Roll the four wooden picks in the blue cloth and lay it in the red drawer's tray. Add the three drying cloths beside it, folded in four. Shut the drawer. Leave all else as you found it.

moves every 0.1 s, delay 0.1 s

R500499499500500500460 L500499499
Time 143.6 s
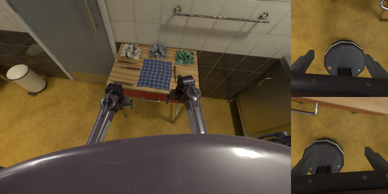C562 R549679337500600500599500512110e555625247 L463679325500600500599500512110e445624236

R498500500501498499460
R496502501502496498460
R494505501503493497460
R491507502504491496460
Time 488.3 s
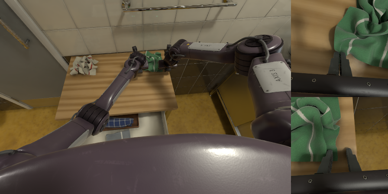C562 R530665395492590544599503512029e577562316 L488663389496590543598495519002e454604282

R500502499
hold
hold
R500502498500500500493
hold
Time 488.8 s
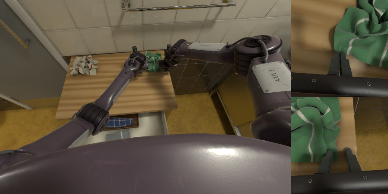C562 R530665395492589544599503513029e577562316 L488663390496590544598495519002e454604283

hold
hold
R500502498499500499493
hold
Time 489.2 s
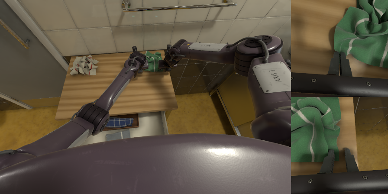C562 R530665395491590544599503513017e577562316 L488663390496590544598495519002e454604282

R500503498500500499493
hold
R501503498500500499497
hold
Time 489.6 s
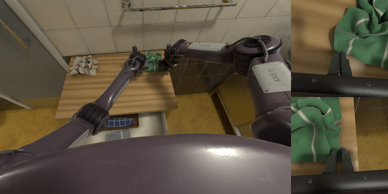C562 R530665396492589544599503513006e577562316 L488663390496590544598495519002e454604283

R501503498499500500497
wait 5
L499499499
R501504498
hold
hold
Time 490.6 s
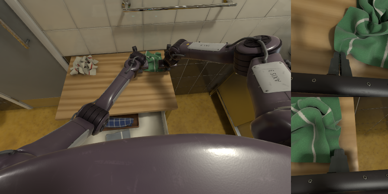C562 R530665396491590544599503513000e577562316 L488663390496590544598495519002e454604283

R501503498
hold
hold
R501504498
hold
R501503498
hold
hold
hold
R501504498
hold
R501503498
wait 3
R501504498
hold
R501503498
hold
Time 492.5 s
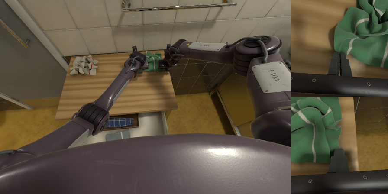C562 R530665396491590544599503513000e577563316 L488663390496590544598495519002e454604283

hold
R501504498
hold
R501503498
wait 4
R501504498
hold
R501503498
hold
hold
R501504498
hold
R501503498
hold
hold
hold
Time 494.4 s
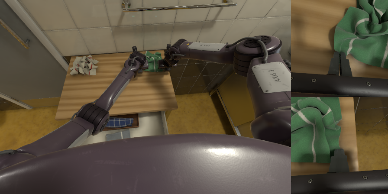C562 R530665396491590544599503513000e577563316 L488663390496590544598495519002e454604283

R499500498
R499500498500501499500
R498501497500501496500
R497501495500500494500
R498501496500500495500
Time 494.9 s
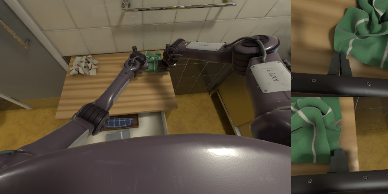C562 R529665395496590544599498512000e574562316 L488663390496590543598495519002e454604282

hold
R500501498
R500501498500500500500
hold
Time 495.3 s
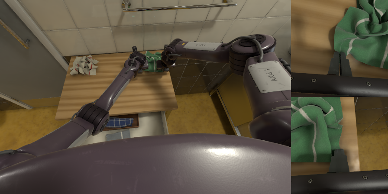C562 R529665395498590544599497512000e574562317 L488663390496590543598495519002e454604282

hold
R500502498
hold
hold
R500502499
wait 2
L496499498
L492498497500501500500
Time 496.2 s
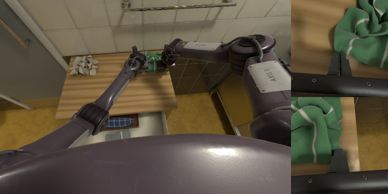C562 R529665395498590544599497512000e573563317 L487663390496590544598495519002e453604282

L488498496500501501500
L486498495500501501500
L485498495500502501500
L483497495500502501500
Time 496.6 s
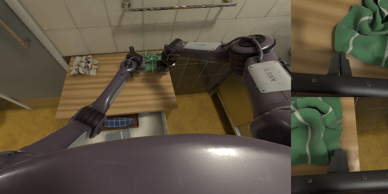C562 R529665395498590544599497512000e574563317 L482662388496590544599496516002e450607280

L482497495500502501500
L481497495500502501500
R500503498 L483497495
L486497496500501501500
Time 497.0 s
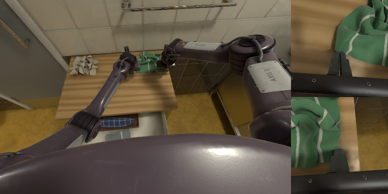C562 R529665395498590544599497512000e574563317 L474661386496590544599497514002e445610276

R500502498 L489498496
L492499497500501501500
L496499498
L498499499
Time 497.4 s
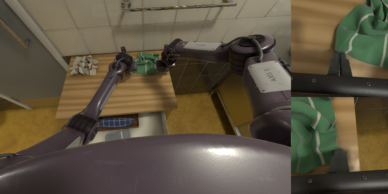C562 R529665395498590544599497512000e574563317 L471660385496590544599499512002e443611275

hold
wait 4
L501499500
hold
hold
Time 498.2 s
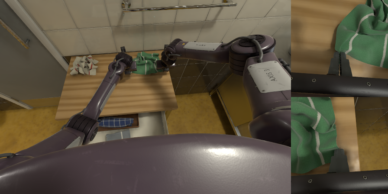C562 R529665395498590544599497512000e574563317 L471660385496590544599499512002e443610275

L499500499
hold
R500498499
R499496498500500501500
R499494498500500503500
R500492498499499503500
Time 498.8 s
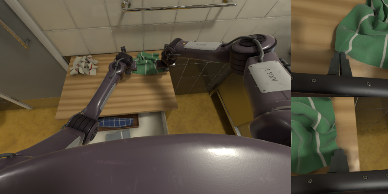C562 R529664394497590544599498512000e575562316 L471661385496590544599499512002e443610275

R499492498
hold
hold
hold
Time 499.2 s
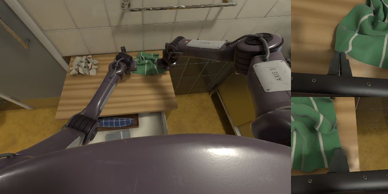C562 R529662395494590543599500513000e576561316 L471660385496590544599499512002e443611275

hold
R499498499500500500530
R498497499
R497497499
R497497498501500500500
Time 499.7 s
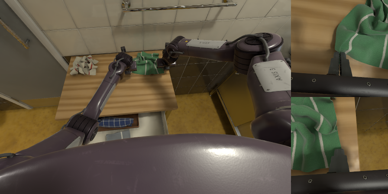C562 R528662395494590543599500513002e576561316 L471660385496590544599499512002e443611275

R497497499
R498498499
hold
hold
